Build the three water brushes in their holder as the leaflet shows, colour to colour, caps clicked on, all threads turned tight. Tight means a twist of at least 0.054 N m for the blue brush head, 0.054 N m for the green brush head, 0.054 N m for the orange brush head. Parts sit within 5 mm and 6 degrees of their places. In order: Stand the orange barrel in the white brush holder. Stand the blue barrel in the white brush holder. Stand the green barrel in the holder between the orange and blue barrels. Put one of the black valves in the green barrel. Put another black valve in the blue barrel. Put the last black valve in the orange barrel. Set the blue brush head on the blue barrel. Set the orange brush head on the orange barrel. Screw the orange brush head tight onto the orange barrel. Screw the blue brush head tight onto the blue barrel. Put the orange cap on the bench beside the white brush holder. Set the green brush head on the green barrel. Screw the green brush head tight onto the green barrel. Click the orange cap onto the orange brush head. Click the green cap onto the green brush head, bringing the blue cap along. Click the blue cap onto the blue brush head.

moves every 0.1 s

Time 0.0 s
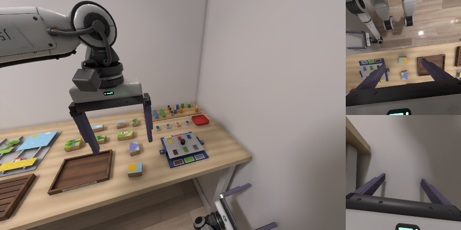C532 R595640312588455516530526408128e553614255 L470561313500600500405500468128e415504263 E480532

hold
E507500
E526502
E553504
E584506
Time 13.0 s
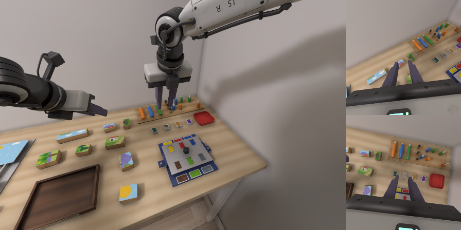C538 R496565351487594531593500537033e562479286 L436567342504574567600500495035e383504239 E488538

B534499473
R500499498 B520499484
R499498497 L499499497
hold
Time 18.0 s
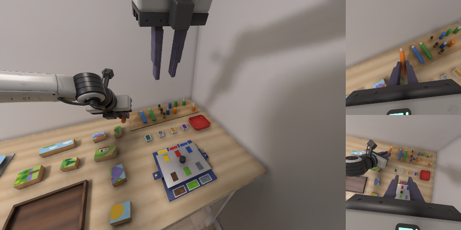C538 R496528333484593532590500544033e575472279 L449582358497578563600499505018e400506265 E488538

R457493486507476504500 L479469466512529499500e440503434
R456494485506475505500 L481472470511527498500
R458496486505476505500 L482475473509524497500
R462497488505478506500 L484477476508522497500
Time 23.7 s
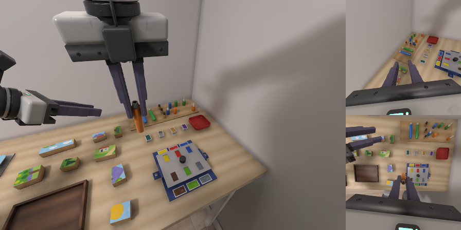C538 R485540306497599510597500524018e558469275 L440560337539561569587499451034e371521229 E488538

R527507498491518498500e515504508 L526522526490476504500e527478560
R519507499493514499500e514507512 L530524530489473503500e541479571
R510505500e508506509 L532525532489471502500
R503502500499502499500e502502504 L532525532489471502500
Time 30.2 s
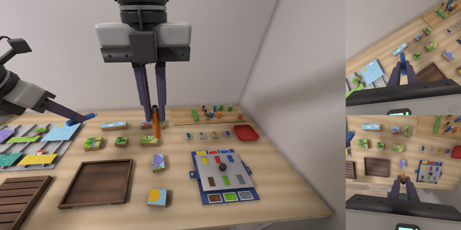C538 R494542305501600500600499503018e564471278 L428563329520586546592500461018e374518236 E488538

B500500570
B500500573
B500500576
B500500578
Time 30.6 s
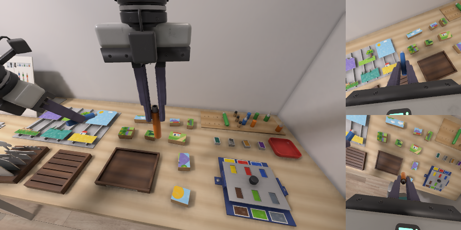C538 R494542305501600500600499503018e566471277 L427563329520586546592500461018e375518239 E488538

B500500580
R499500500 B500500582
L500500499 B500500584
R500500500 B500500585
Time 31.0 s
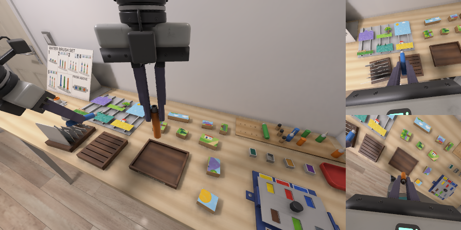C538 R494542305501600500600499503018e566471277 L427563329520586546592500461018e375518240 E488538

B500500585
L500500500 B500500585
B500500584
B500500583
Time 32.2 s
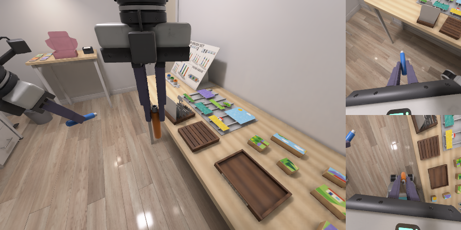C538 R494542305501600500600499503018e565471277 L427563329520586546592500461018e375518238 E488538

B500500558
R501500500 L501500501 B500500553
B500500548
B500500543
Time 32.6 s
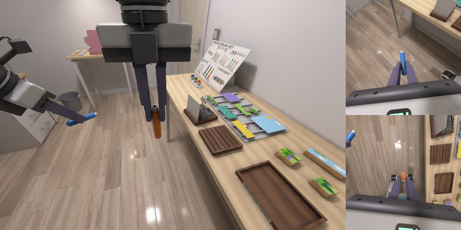C538 R494543305500600500600500503018e565471278 L428563329520586546592500461018e375518238 E488538

B500500538
B500500532
B500500526
B500500520
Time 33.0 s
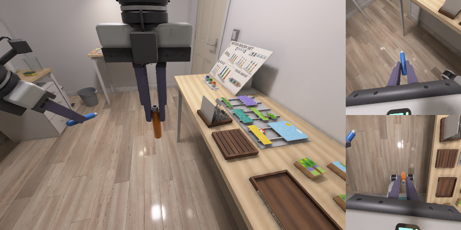C538 R494543305500600500600500503018e565471278 L428563329520586546592500461018e375518237 E488538

B500500514
R501500500 L501500501 B500500509
hold
hold
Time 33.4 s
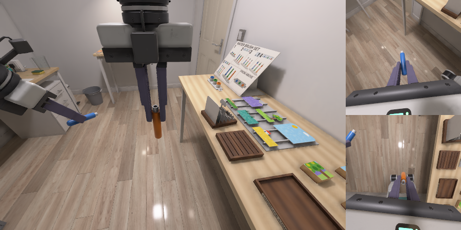C538 R494543305500600500600500503018e564471279 L428563329520587546592500461018e374518236 E488538

hold
B502500500
B507500501
B513500501
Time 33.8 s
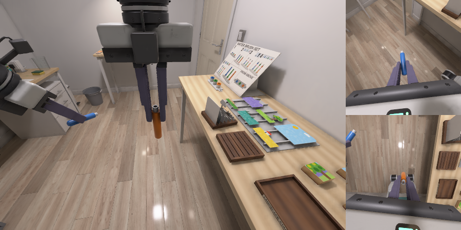C538 R494542305500600500600500503018e565471278 L428563329520586546592500461018e375518236 E488538

B520500500
B526500499
B532500499
B538500500
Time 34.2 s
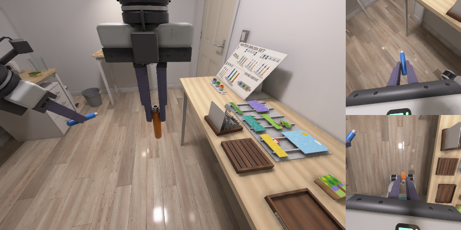C538 R494542305500600500600500503018e565471277 L428563329520586546592500461018e375518234 E488538

B543500500
B548500500
B553500500
B557500500
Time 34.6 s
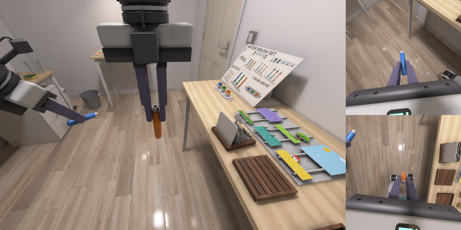C538 R494542305500600500600500503018e565471276 L428563329520586546592500461018e375518233 E488538

B560500499
B563500499
B566500500
B569500500
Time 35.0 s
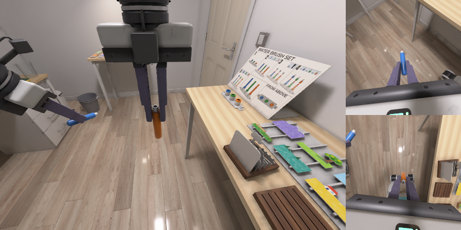C538 R494542305500600500600500503018e564471279 L428563329520587546592500461018e374518236 E488538

B571500499
B572500499
B572500500
B572500500
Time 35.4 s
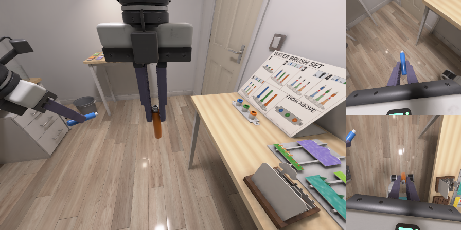C538 R494543305500600500600500503018e564471279 L428563329520587546592500461018e374518236 E488538

B572500499
B571500499
B570500500
B567500500
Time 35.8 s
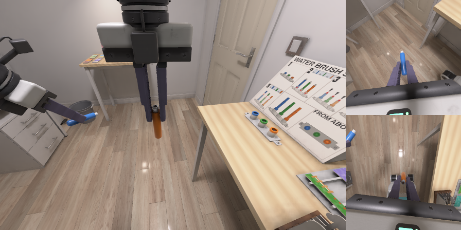C538 R494543305500600500600500503018e565471275 L428563329520587546592500461018e375518232 E488538

B564500499
B561500499
B558500500
B554500500
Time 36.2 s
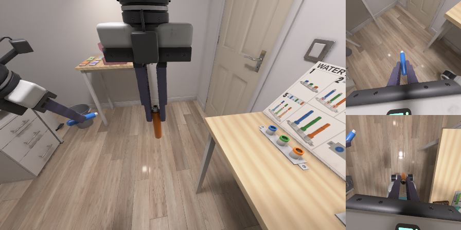C538 R494543305500600500600500503018e565471275 L428563329520587546592500461018e375518233 E488538

B549500500
B544500500
B539500500
B533500499
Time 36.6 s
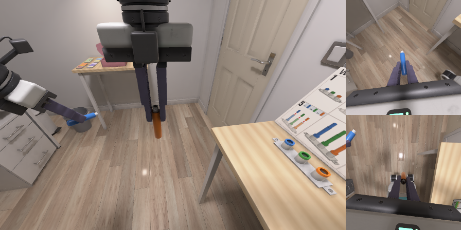C538 R494543305500600500600500503018e565471277 L428563329520587546592500461018e375518234 E488538

B527500499
B521500500
B515500500
B509500500
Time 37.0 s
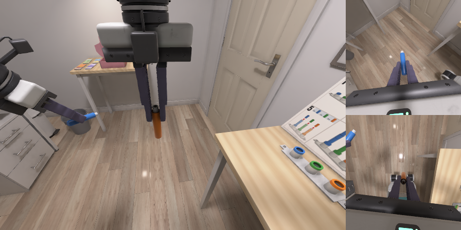C538 R494543305500600500600500503018e565471278 L428563329520587546592500461018e375518235 E488538

B504500499
B501500494
B502500486
B505500476
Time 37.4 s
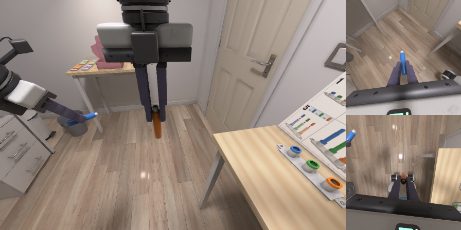C538 R494542305500600500600500503018e564471279 L428563329520586546592500461018e374518235 E488538

L501500501 B507500467
B508499459
R501500500 B509499452
L501500501 B511499445
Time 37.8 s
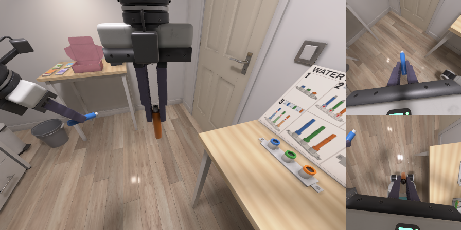C538 R494543305500600500600500503018e563471279 L428563329520587546592500461018e374518233 E488538

B512500438
B513500433
R501500500 B514499428
B515499424
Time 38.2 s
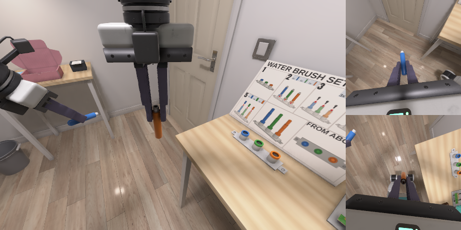C538 R495543305500600500600500503018e563471280 L428563330520587546592500461018e374517232 E488538

B515499421
L501500500 B515499420
B515498420
B515499420
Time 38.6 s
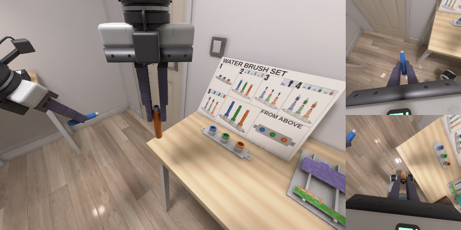C538 R495543305500600500600500503018e565471279 L428563330520587546592500461018e375517237 E488538

B515499421
B515499423
B514499427
B513499431
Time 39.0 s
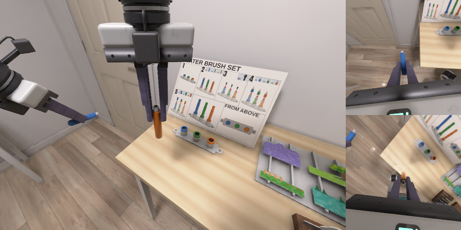C538 R495543305500600500600500503018e563471279 L428563330520587546592500461018e374517232 E488538

B512499437
B511499443
L499499499 B509500450
B508500457
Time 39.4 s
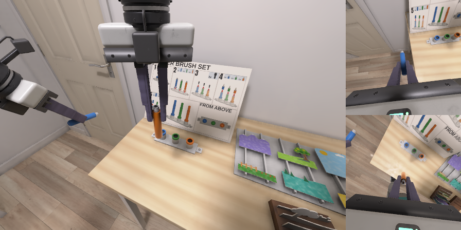C538 R495543305500600500600500503018e565471278 L428563330519587546592500461018e375517236 E488538

B507500465
R499500500 B505500474
L499501500 B503500483
L498500499 B501500492
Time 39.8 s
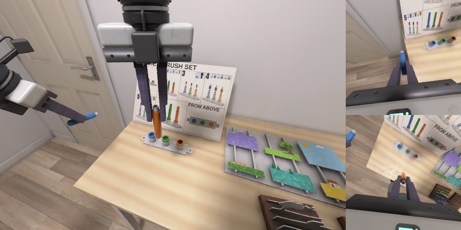C538 R494543305500600500600500503018e564471279 L428563329520587546592500461018e375518236 E488538

R499500499 L499500499
hold
hold
hold
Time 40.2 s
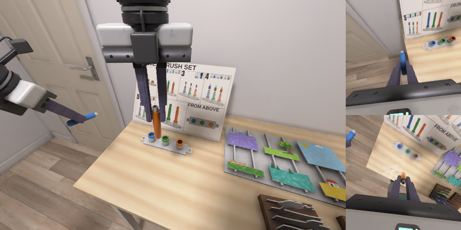C538 R494543305500600500600500503018e564471279 L428563329520587546592500461018e374518236 E488538

R503502504
R507506510
R512515518
R516523524
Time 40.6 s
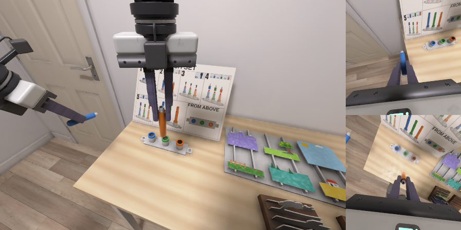C538 R498547311500600500600500503018e566473281 L428563329520586546592500461018e374518236 E488538

R519528528
R520531529
R520533528
R518533527501500500500
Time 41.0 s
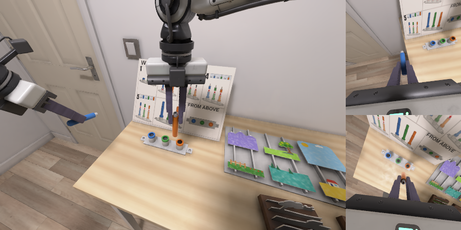C538 R506559322500600499600500503018e571479288 L428563329520587546592500461018e374518236 E488538

R515529522e511519517
R511525516
R506520509
R502514503
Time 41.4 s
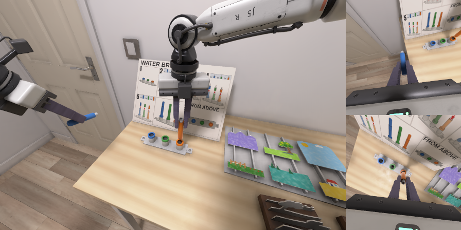C538 R511571329500600500600500503018e575486294 L428563329520587546592500461018e374518236 E488538

R500509500
R500506500
hold
hold
hold
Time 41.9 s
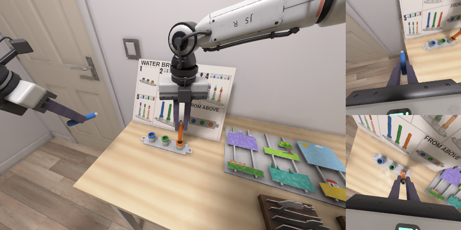C538 R511574329500600500600500503018e575487294 L428563329520587546592500461018e374518236 E488538

R499502499
R499505498
R500510499
R500513500e502508506
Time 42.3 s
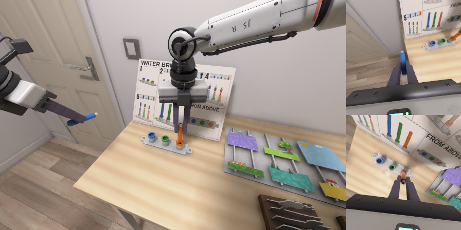C538 R510577329500600500600500503018e574487295 L428563329520587546592500461018e374518236 E488538

R500515500e504513509
R500516500e503512508
R500513500
R500510500
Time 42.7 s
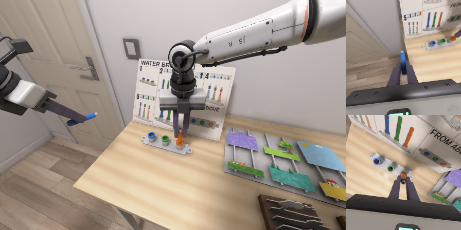C538 R510583329500600500600500503018e575492298 L428563329520587546592500461018e374518236 E488538

R500506500
R500503500
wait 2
R500500500500500500518
hold
